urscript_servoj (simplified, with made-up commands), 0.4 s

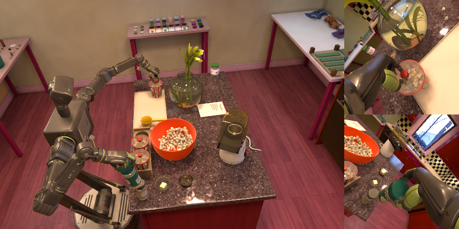R joints 125 85 -82 115 94 -81 18, 408 -361 1250, 21 0 -98, 95 25 20, 56, tips 15 10 124, 24 82 126, 6 82 125, -10 43 56, -22 41 51. L joints 67 77 -49 60 95 -71 -32, 485 616 1057, 0 1 -100, -99 17 0, 6, tips 15 -32 123, 15 -63 124, 6 -44 68, -10 -40 60, -21 -40 55. Torso joints 452. Base. Camera 699 -1150 2267, -5 75 -66, 100 0 -7
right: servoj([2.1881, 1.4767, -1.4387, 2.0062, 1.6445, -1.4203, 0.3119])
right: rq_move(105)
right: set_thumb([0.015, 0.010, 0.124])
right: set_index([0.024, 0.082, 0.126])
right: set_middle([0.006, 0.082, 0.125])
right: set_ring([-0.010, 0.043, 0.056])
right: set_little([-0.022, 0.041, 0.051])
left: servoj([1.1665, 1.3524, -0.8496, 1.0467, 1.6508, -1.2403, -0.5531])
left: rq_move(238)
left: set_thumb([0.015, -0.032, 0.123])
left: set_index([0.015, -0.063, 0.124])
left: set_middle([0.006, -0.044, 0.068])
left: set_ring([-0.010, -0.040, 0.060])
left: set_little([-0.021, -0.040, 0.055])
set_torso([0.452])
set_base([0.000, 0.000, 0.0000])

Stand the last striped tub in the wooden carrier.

right: servoj([2.1881, 1.4763, -1.4388, 2.0054, 1.6442, -1.4199, 0.3116])
right: rq_move(145)
right: set_thumb([0.017, 0.043, 0.117])
right: set_index([0.023, 0.066, 0.124])
right: set_middle([0.006, 0.064, 0.121])
right: set_ring([-0.011, 0.042, 0.056])
right: set_little([-0.021, 0.041, 0.051])
left: servoj([1.1745, 1.3494, -0.8478, 1.0452, 1.6442, -1.2489, -0.5503])
left: rq_move(255)
left: set_thumb([0.016, -0.042, 0.120])
left: set_index([0.017, -0.052, 0.121])
left: set_middle([0.007, -0.044, 0.064])
left: set_ring([-0.010, -0.041, 0.056])
left: set_little([-0.021, -0.041, 0.052])
